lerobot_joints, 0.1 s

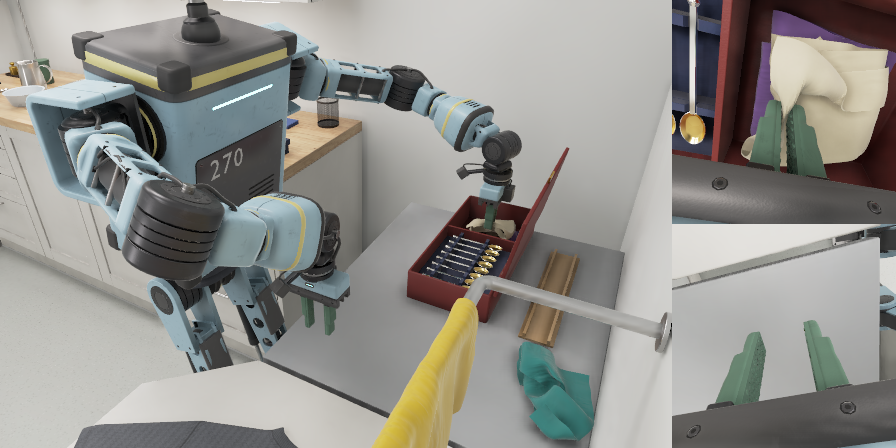R joints 101 27 -120 120 76 -64 5, 327 -109 101, 1 0 -100, -100 0 -1, 34. L joints 77 57 -85 74 82 -74 18, 488 454 79, -1 0 -100, 0 100 0, 7. Torso joints 511. Base. Camera 747 -718 750, -45 73 -50, 86 51 -2
{"right_j1.pos": 101.5, "right_j2.pos": 27.5, "right_j3.pos": -120.2, "right_j4.pos": 119.5, "right_j5.pos": 76.0, "right_j6.pos": -63.9, "right_j7.pos": 4.8, "right_grip.pos": 31, "left_j1.pos": 76.9, "left_j2.pos": 57.2, "left_j3.pos": -85.0, "left_j4.pos": 74.3, "left_j5.pos": 82.3, "left_j6.pos": -74.1, "left_j7.pos": 17.5, "left_grip.pos": 6, "t1.pos": 511.0, "forward.pos": 0.0, "left.pos": 0.0, "turn_left.pos": 0.0}

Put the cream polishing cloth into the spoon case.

{"right_j1.pos": 101.5, "right_j2.pos": 27.5, "right_j3.pos": -120.2, "right_j4.pos": 119.5, "right_j5.pos": 76.0, "right_j6.pos": -63.9, "right_j7.pos": 4.8, "right_grip.pos": 31, "left_j1.pos": 76.1, "left_j2.pos": 56.7, "left_j3.pos": -85.1, "left_j4.pos": 73.5, "left_j5.pos": 82.1, "left_j6.pos": -73.2, "left_j7.pos": 17.3, "left_grip.pos": 5, "t1.pos": 511.0, "forward.pos": -0.1, "left.pos": 0.0, "turn_left.pos": 0.0}
